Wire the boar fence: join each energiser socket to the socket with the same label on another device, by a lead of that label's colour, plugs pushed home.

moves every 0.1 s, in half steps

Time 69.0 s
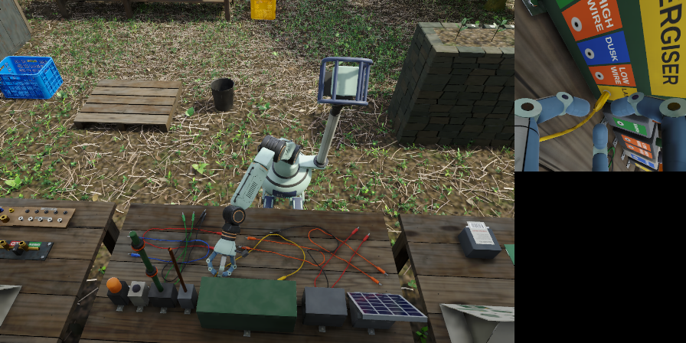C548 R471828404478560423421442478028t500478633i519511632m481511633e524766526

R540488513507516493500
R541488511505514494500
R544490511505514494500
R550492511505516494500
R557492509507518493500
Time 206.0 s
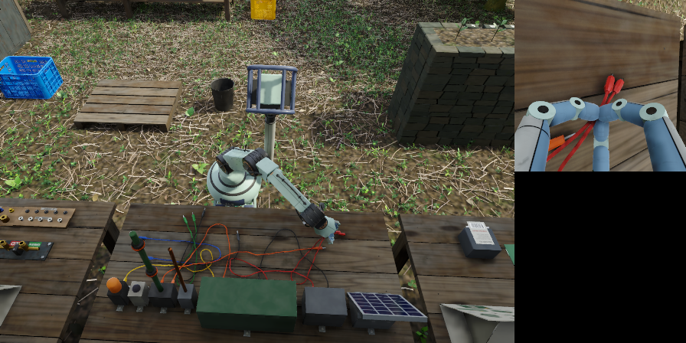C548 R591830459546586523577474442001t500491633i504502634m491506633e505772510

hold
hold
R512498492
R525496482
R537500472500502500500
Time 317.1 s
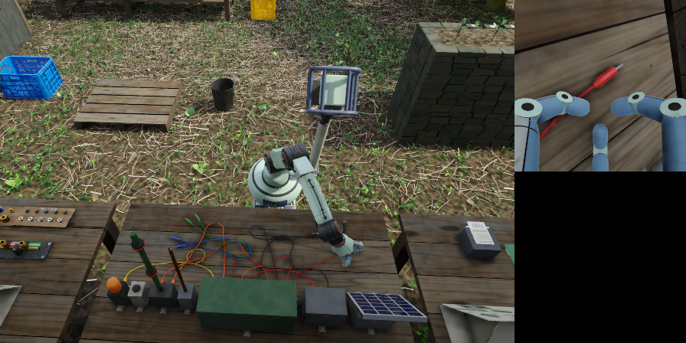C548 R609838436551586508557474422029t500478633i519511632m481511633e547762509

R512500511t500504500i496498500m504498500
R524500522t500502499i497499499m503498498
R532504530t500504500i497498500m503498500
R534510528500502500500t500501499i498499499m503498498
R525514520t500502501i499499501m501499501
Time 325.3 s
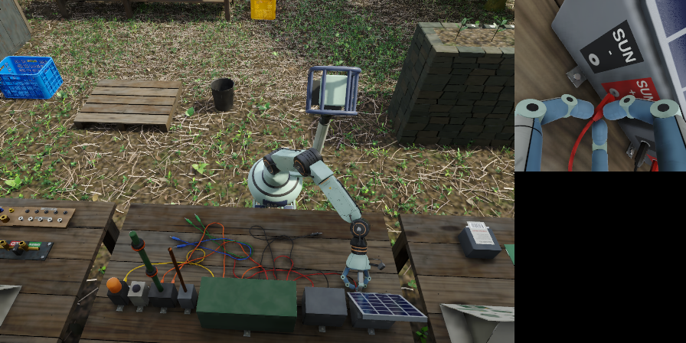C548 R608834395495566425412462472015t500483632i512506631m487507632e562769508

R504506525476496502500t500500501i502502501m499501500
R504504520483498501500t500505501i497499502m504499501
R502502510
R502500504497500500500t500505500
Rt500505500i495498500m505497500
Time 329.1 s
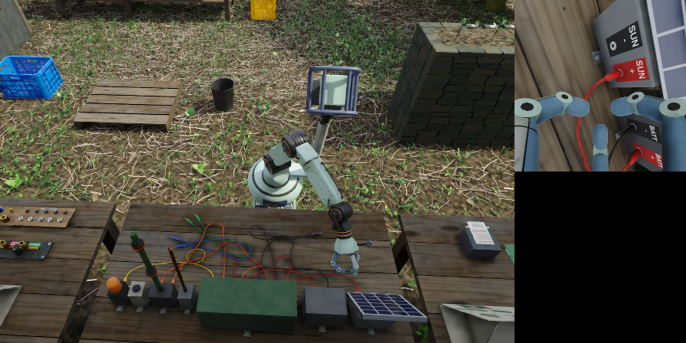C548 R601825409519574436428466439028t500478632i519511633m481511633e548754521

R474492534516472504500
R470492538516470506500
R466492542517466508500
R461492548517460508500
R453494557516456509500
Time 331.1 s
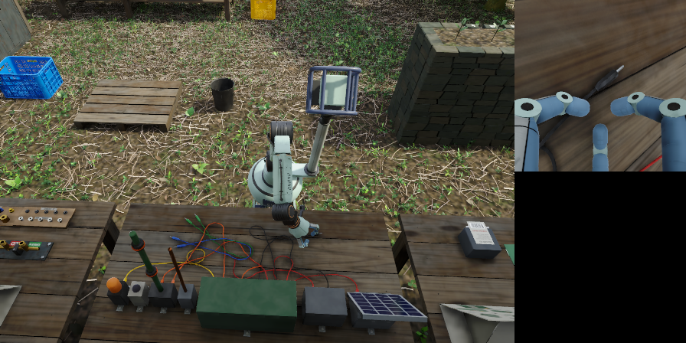C548 R566838457551586508557474422028t500478632i519511633m481511633e532747531

hold
hold
R512500508t500501500i498499499m501499499
R523500519500498500500t500503499i495498498m504497498
R532504524503496500500t500501500i499500499m501499499
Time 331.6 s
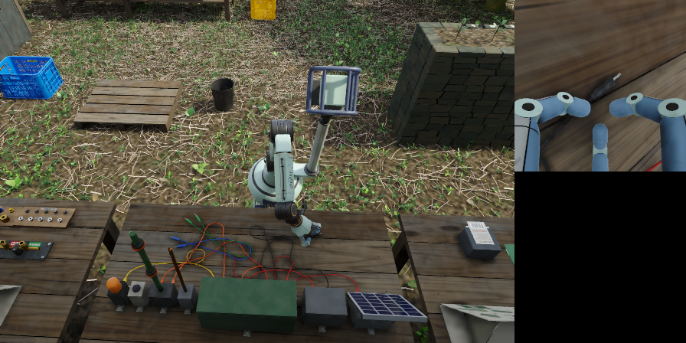C548 R569838460551586509558474423024t500479632i517510632m482510631e532746532

R535508524503496500500t500503499i497498498m504498498
R526514516t500500501i500500501m500500501
R513518509t500502499i497498499m503499499
R506518503t500501501i500500502m501500502
R501516501t500501500i498499500m502499500
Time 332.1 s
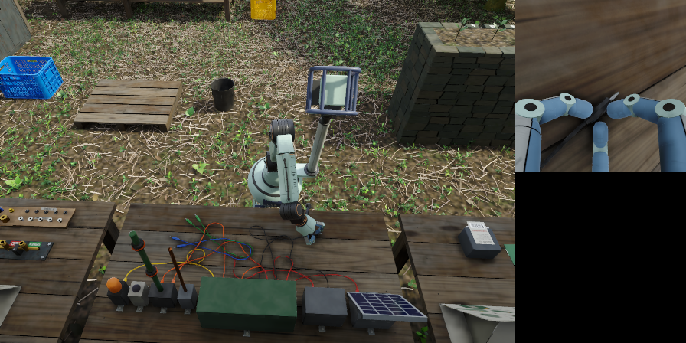C548 R574842463550586510559475423020t500481632i515509632m485509632e533746533

R500514500t500503501i498499501m502499501
R500514500t500504501i496498501m503498501
R501514499t500504501m503498501
R503516497t500504501i501501500m504498500
Rt500499500m504497500
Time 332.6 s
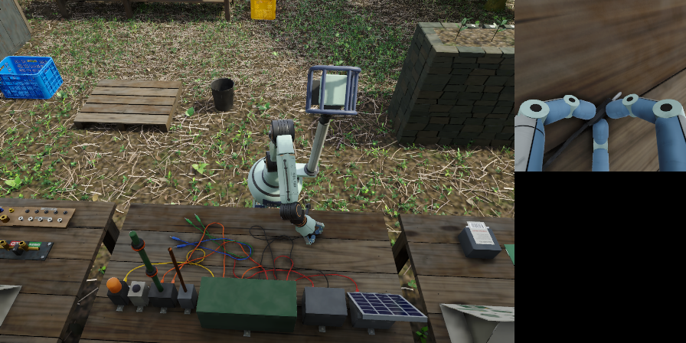C548 R574843464550586511559475423014t500486632i514508632m488508633e533746532

Rt500501499i497498498m502498498
Rt500502499i494497498m503497497
R503512497499498499500t500503499i494497498m503497497
R503504497
R501494499t500502499i497498499
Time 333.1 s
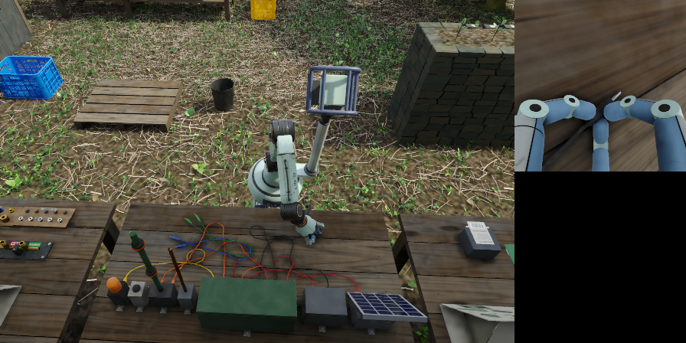C548 R574843463550586511560475424011t500485632i511506630m489507632e533747532

R501484499
R500476500t500504498m504496497
R500468500i499499500m505496496
R500462500
R500466500m505495496
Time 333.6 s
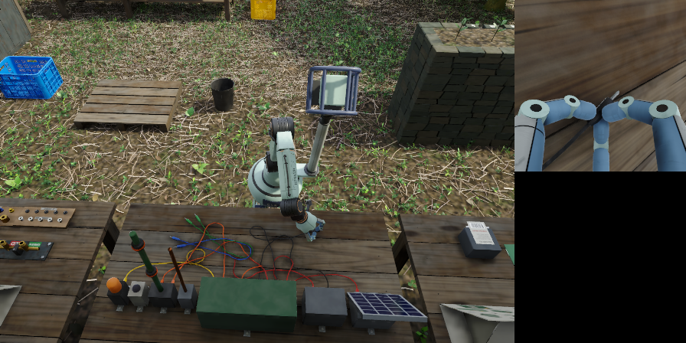C548 R574835463550586510560475424010t500486632i510505630m489508632e533745535

R500472500
R500484500
hold
hold
R508482491501506499500t500505497i498500500m505494495
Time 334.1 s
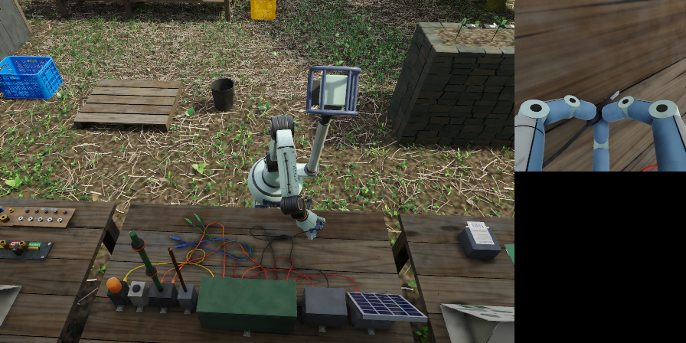C548 R574832463550586511559475423010t500486632i510505630m489507632e533745536

R516466480501516499500m506494495
R523464472500530497500m506493495
R528470466500540497500
R535476459498548496500i499499500m506493494
R541482453498552496500
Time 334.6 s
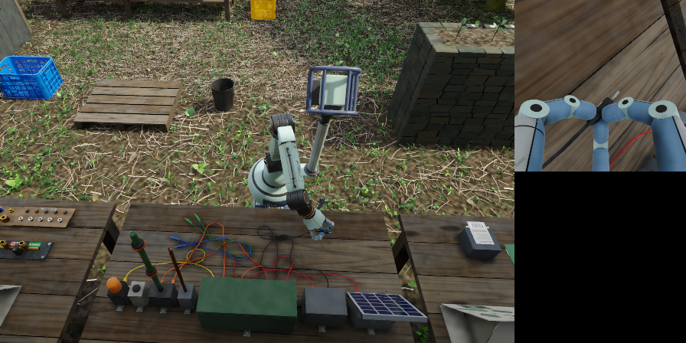C548 R582824453553585493530474408009t500486632i509506630m489507632e533744539

R543486447498552496500t500506496i498499500m507492494
R549490441498552496500t500507495i497498499m508492492
R553496437497552494500t500508494i496498498m509491491
R553500437496552496500
R550504437497550497500i497498499
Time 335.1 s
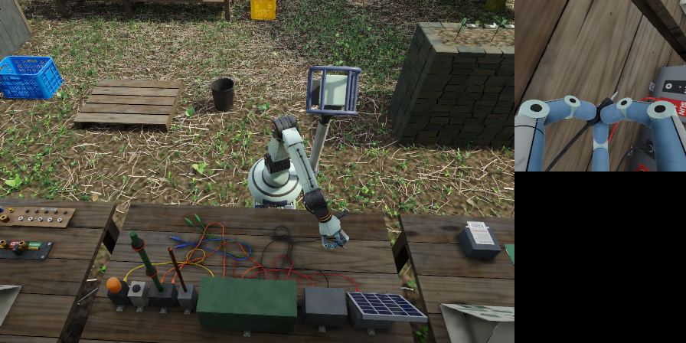C548 R596822437545583467482472405008t500486632i508505629m489507632e536745536

R549506441497546497500i499499500
R545508446497542497500
R542508449497538497500i500500502m509491491
R539508449496536499500
R538510450496538499500
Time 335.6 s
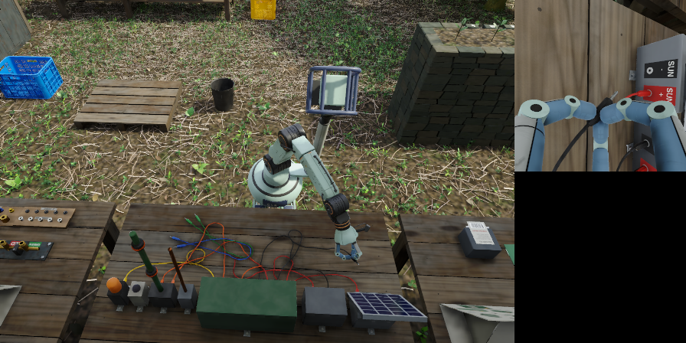C548 R608824422531581451449471419008t500486632i508505629m489507632e544750526

R536512452497538497500
R536516449497540497500i501500502
R537520445496546499500t500507495i503501503m507491492
R537520442496548499500t499508494i502501503m508491491
R532522445496546499500i501500502m509490490
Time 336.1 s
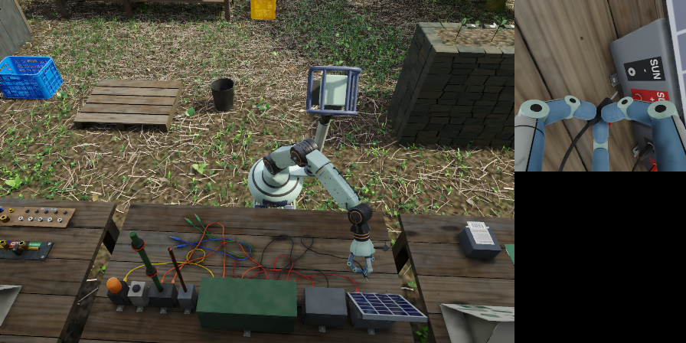C548 R618828408510580441421470447009t500486632i509505630m489507632e558761514

R525522449496542499500t499509494
R518522457497534500500m509490491
R511522464497522500500
R505518472497512500500t500505496i501501502m506492494
R501512482499506501500
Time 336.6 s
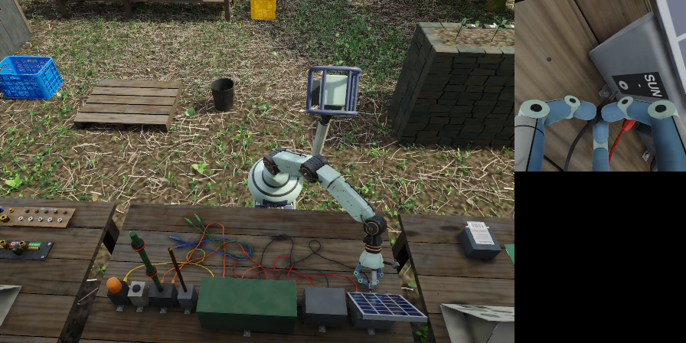C548 R621834398496579438411469467009t500486632i509505631m489507632e570776505

R501508490t500506496
Rm507492493
R499500499
hold
hold
hold
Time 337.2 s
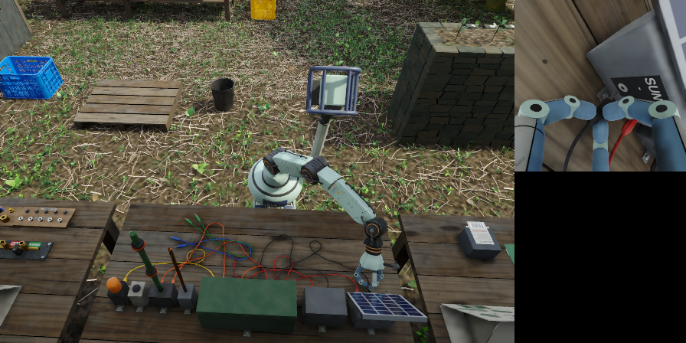C548 R621834397495578438411469467010t500486632i510506632m489507632e570778504

R499500499497500500500
R500498494493498499500
R500496492492498500500
R498498493494498500500
R500500494
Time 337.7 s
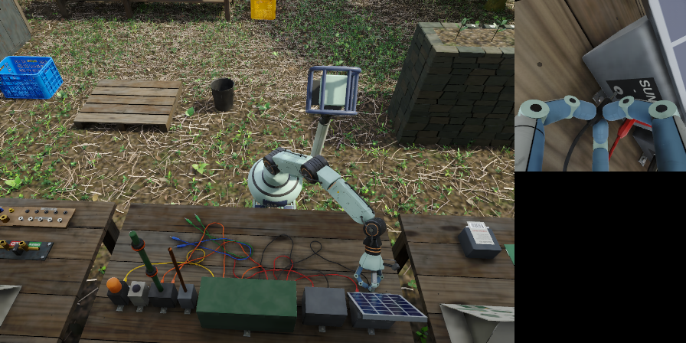C548 R621834395496575434411467468010t500486632i510506632m489507632e570777504

R498502493497500500500
R498502493
R500500492
R501498490
R500500489
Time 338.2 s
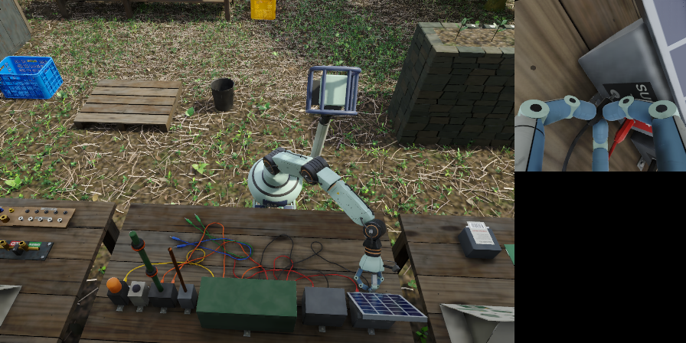C548 R621834393496575434411467468010t500486632i510506632m489507632e570778503

R498500490i499499500
Rt500507495i498498499
R500502494t500508495i497498498m509492492
Ri496498497
Ri496498498
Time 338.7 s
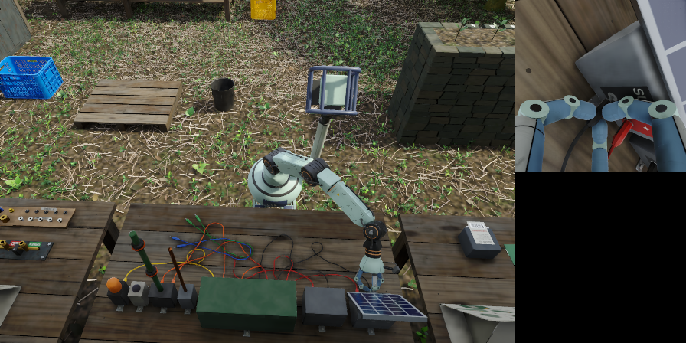C548 R621834392496575433411467468010t500486632i510506631m488506632e570779503

Ri497498499
R500500500
Rt500505497i499499500m505495496
Rt500501500i499500500m501499500
Rt500498500i502501500m498501500
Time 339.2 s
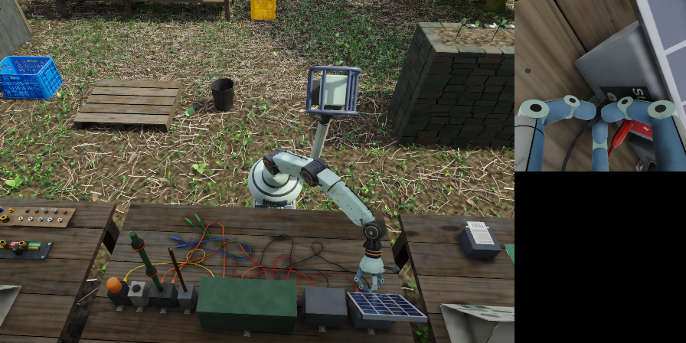C548 R621834392496574433411467468009t500486632i509505630m489506632e570779503

Rt500497500i503502500
hold
hold
R500500503499500501500t500501500
R502502507493500502500t500501500
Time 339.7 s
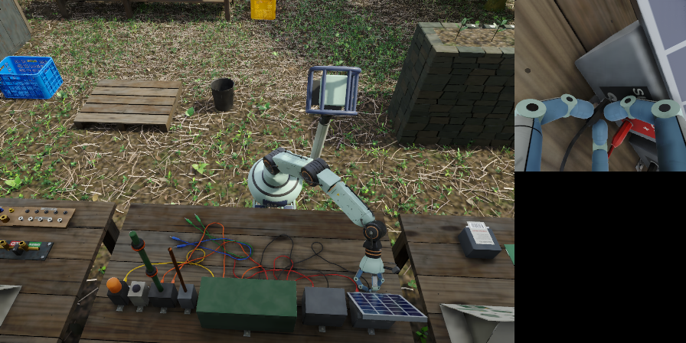C548 R621834392496574433411467468015t500483632i512507630m487507632e570779503

R501502514486500501500
R500504524476498502500
R501506528472496504500i501501501m499501500
R504504522477498501500t500499500i502501501
R503502514486498501500t500505500i498499502m504498500
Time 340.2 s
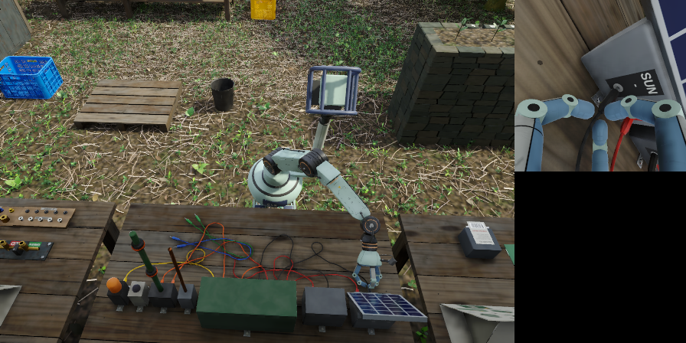C548 R621834397497560420412460474015t500484632i513507631m486508632e568770509

R502502507
hold
Rt500504500i496498500m504498500
R500500497t500504500i496497500m504498500
Ri496497500m504498500
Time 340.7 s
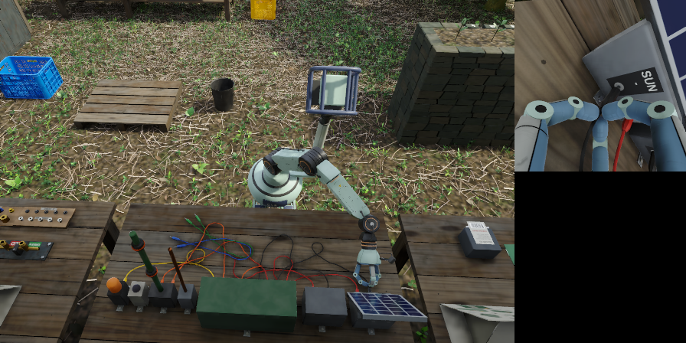C548 R621835398497558418412459474004t500490632i509505633m491505633e567770510

R498500496t500504500i496497500m504498500
R498500493t500505500i495498500m505497500
R498500490t500500499i495498500m500500499
R498498485t500499499i494497499m500500499
R496498478t500503498i496498497m504498498
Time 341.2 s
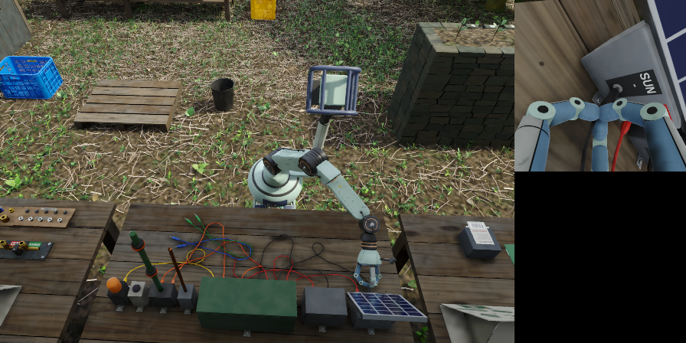C548 R621834397497558418413459474001t500490633i504502633m491505633e568770509

R495500476t500509495i492495492m511494493
R496502478t500514492i489493489m517491487
R496504472t500511494i491495492m514493491
R496504472t500508497i495497496m510495495
R495504473t500506498i497498498m508496496
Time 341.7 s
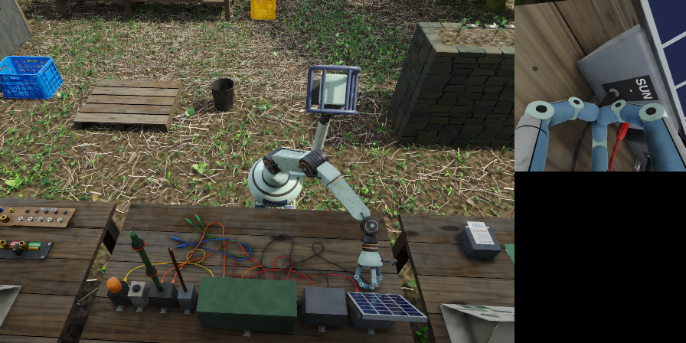C548 R622834395497558419413459474000t500490632i503502631m490505633e568772508

hold
hold
hold
hold
hold
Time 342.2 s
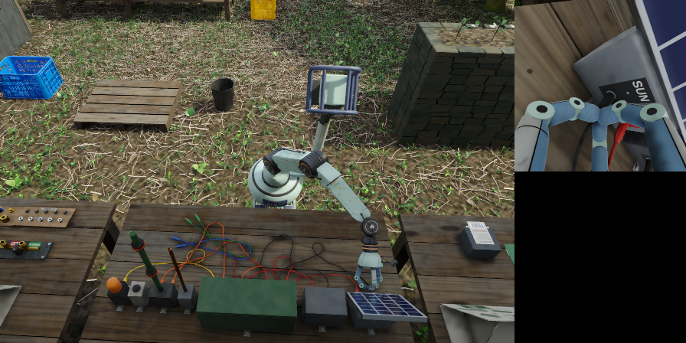C548 R621833394497558418412459474001t500491631i503503631m489505634e568772507

hold
hold
hold
hold
hold
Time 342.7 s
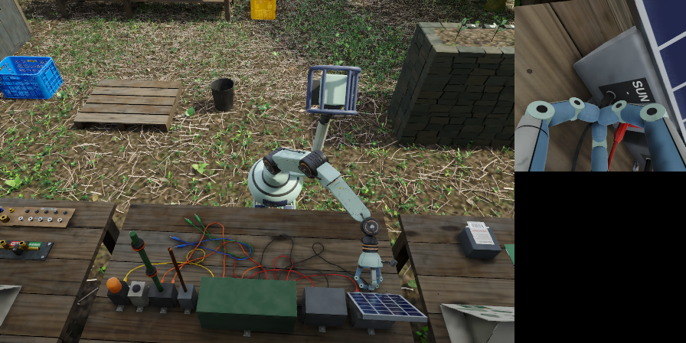C548 R621833394497558418412459474001t500491631i502503631m489505634e568772507

R495508482
R495506479
R495506476
R495506476
R495508476
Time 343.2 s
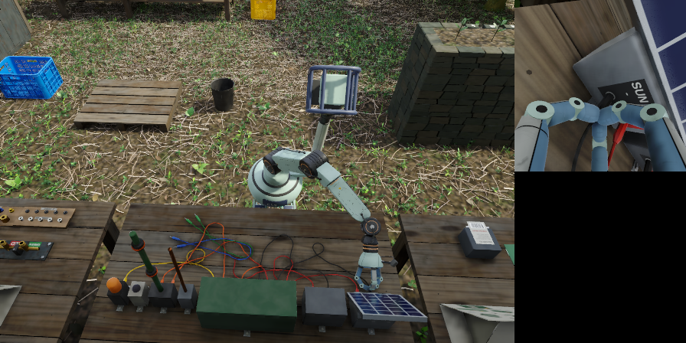C548 R621833393497558419412459474001t500491631i502503631m488506634e568773507

hold
hold
R495508482t500504500i499498499m509496495
R495508487t500500501i504501501m505498497
R495506493t500495502i510504502m500501498
R496504496t500493502i511505502m498502498
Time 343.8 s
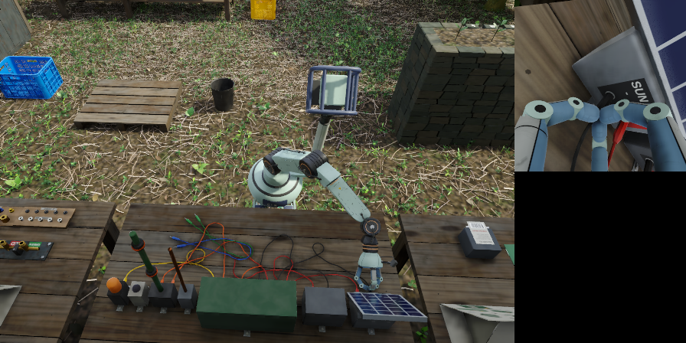C548 R621833393497558418412459474005t500489630i507505632m489506633e568772507

R496498499t500490502i511505501m495504498
R497492503
R495484512500502500500t500493500i507504500m494504500
R487478520500504500500t500496500
R467472530503510500500t500498500
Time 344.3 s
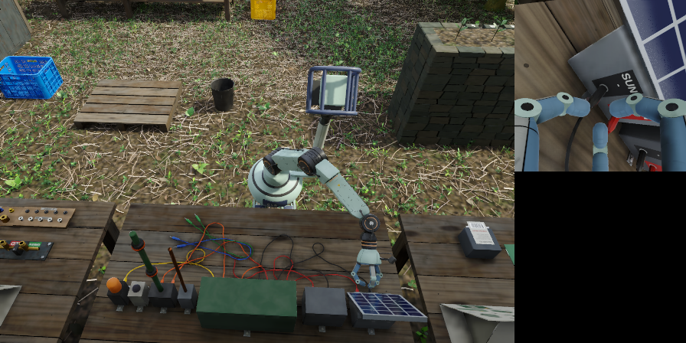C548 R618829396495558419412459476026t500478632i518511632m482510632e567769509

R445468536506518500500
R421468541508524500500
R403470543510528498500
R391474544510528498500
R390478543510526498500
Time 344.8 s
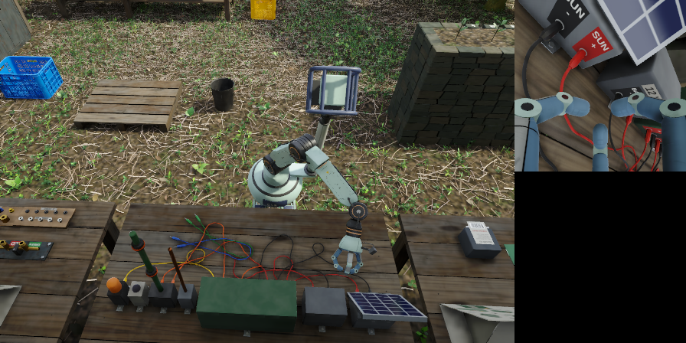C548 R593821407479564426408461494028t500478633i519511632m481511632e556758518

R387482540508526497500
R385484538508524497500
R385486538507522498500
R387488537507522498500
R385492536506522497500
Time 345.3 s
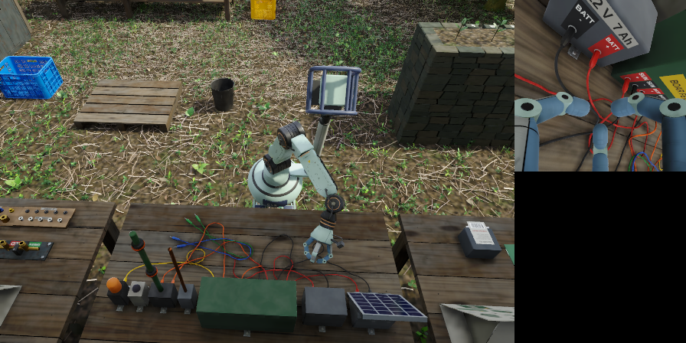C548 R562818417466569436407464511028t500478633i519511632m481511632e543749528

R384494534506520497500
R383496536506520497500
R384496534507520498500
R384498534506518497500
R385500533506518497500
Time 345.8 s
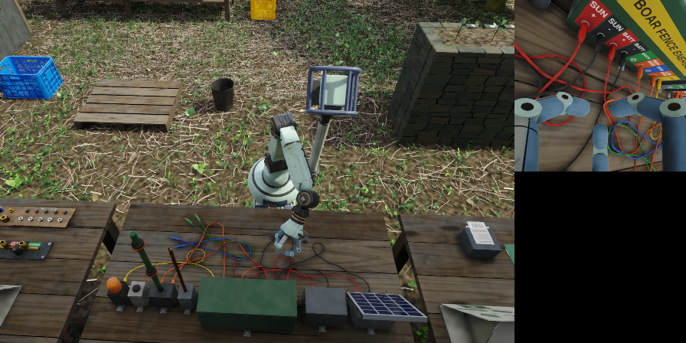C548 R529817426458573446409466525028t500478633i519511632m481511632e534744538

R382502533506520497500
R384504531506520497500
R384506531504518498500
R384508531503520497500
R384510531504520496500
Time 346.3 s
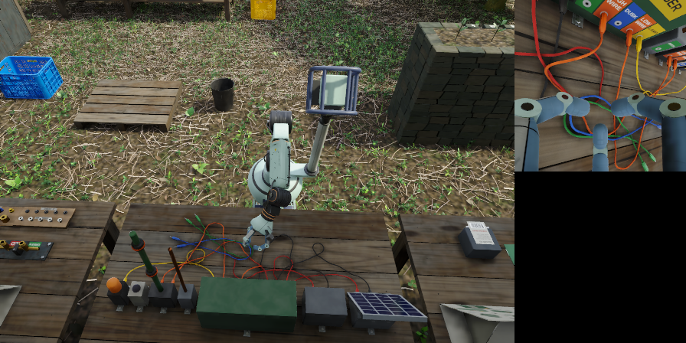C548 R500819433453576456413468538028t500478633i519511632m481511632e532742543

R384512531504520496500
R385514530504520496500
R382516530504522496500
R384520529504522496500
R385522527504522496500
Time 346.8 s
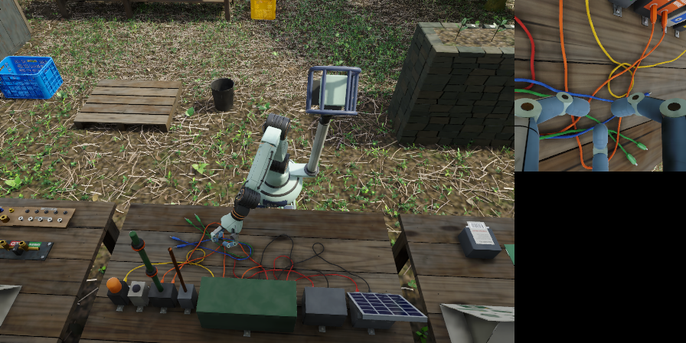C548 R464824441450581470421471554028t500478633i519511632m481511632e528744537

R385526527504524496500
R385530527503526494500
R396532524503526494500
R409532519503524494500
R428532513501518496500
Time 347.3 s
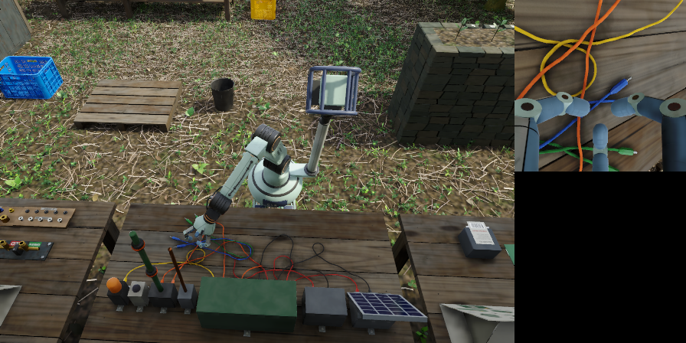C548 R436832447450585484434474570028t500478633i519511632m481511632e516751526

R442532509501512499500
R463526504501508499500
R479520502
R492510500
hold
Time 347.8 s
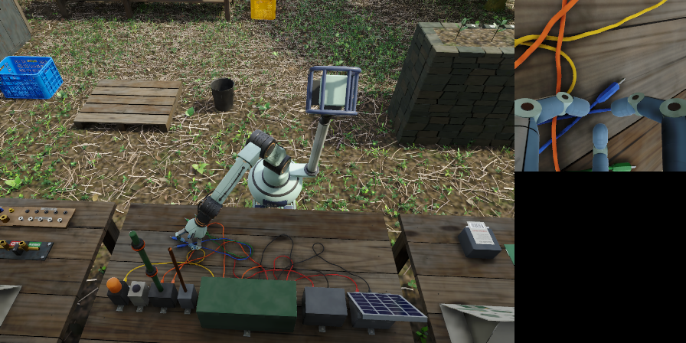C548 R429838448450586487437474573028t500478633i519511632m481511632e510755521

hold
R490502493t500504500i497498500m503498500
R478502491t500503499i498498499m502498499
R471508490500502500500t500503500i497498500m503498500
R473512491t500502499i498499499m502499499
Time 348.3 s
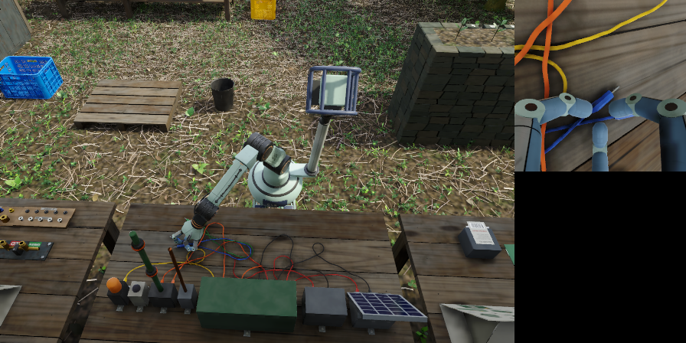C548 R425839446450586487437474573022t500481632i517510632m483509632e508757519

R480518492499502501500t500501501i499499501m501500501
R490518496t500501499i498499499m502499499
R497516500t500499501i501500501m499500501
R500514500500500500500t500502499i497499499m503498499
R500514500t500504501i497498501m503498501
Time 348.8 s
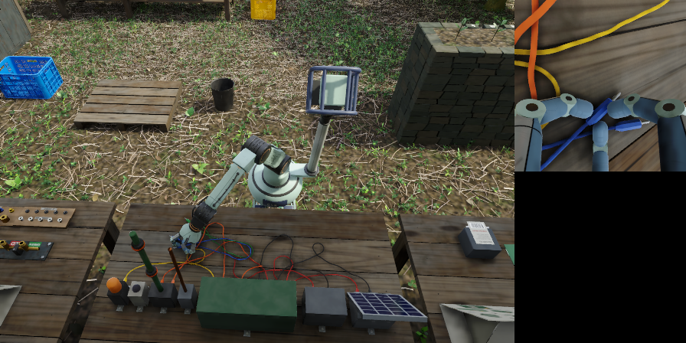C548 R423843445449585487438474574018t500483632i515509632m486509632e505760517

R500514500i496498501m503498501
R500514500t500504501i497498501m503498501
R499516501t500499500i499500500m499499500
Rt500502499i496498498m502497499
Rt500503498i494497497m504496497
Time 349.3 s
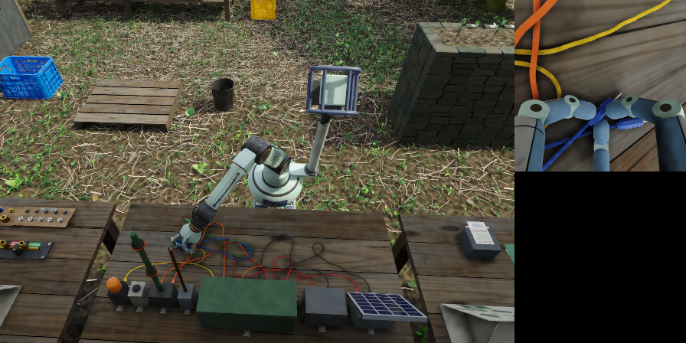C548 R423843445449585487438475574013t500486632i514508632m488508632e505760517

hold
R497514500
R497506500
R499496501t500503498i496497499m504496497
R500484500t500504498i496497499m505495497
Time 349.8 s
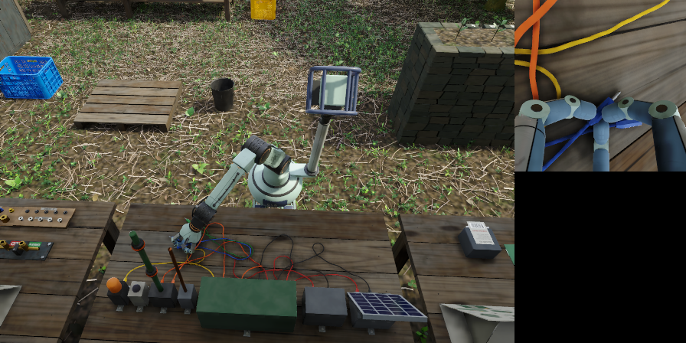C548 R423843445450586488438474574009t500486632i509505630m489508632e505760517

R500476500t500505497i496497498m506495496
R500468500t500504498i498499500m505496497
R500464500
R500466500
R500472500
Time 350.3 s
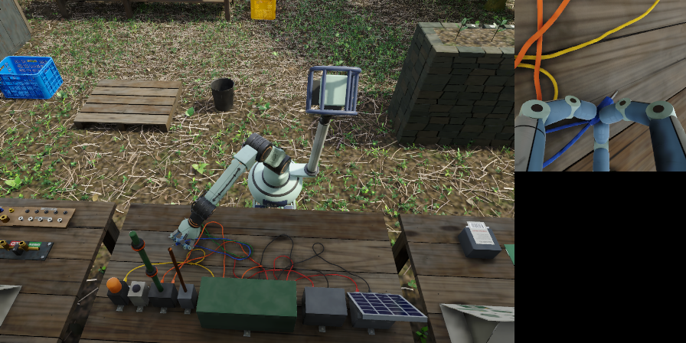C548 R423834445450585488438474574008t500486632i507504629m489508633e506758519

R500484500
hold
hold
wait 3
R511480494500494500500t500505497i498499499m506495495
R525462485500486503500
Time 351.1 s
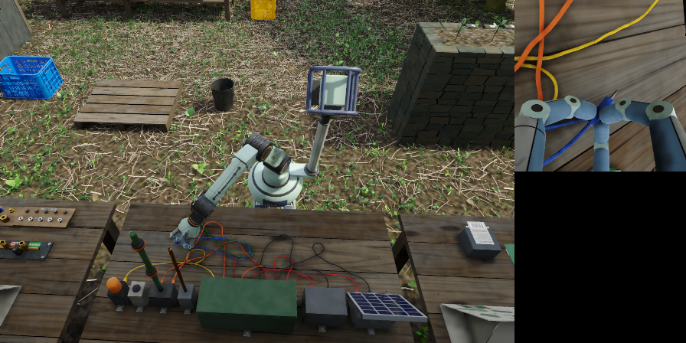C548 R423831445450585487437474573008t500486632i507504629m489508633e507757520

R543458477499472504500m507495495
R557466468499460504500
R575472460497454506500t500505496m507494494
R589482451497450506500t500506496i498499500m508493494
R598492444496448504500t500507495i497499499m509492492
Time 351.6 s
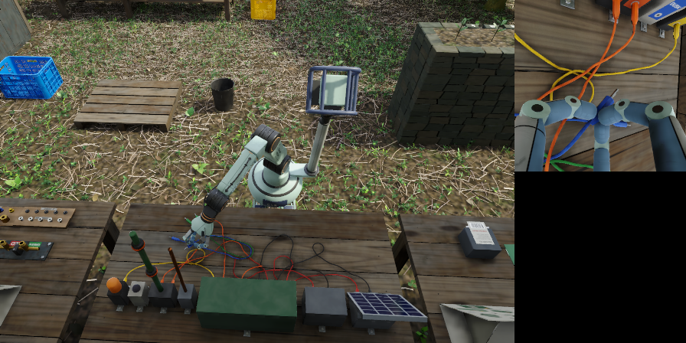C548 R441823435454583467416471546006t500487632i506503628m489508633e517751526

R602502439496446504500
R605508436495446506500t500508495
R602514434493446505500i498499500
R592520435493448502500
R581526436493450502500
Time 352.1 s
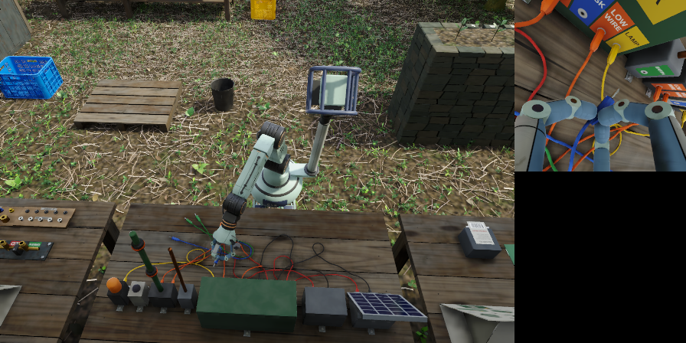C548 R469825418473579444405468502006t500487633i505503627m490509633e522749528

R560526444494456500500
R543524453494464500500
R529524456494472500500i498499501m509491491
R521524460497478500500t500506495i500500502m507492492
R510522468499486499500t500505496i501501503m506492494
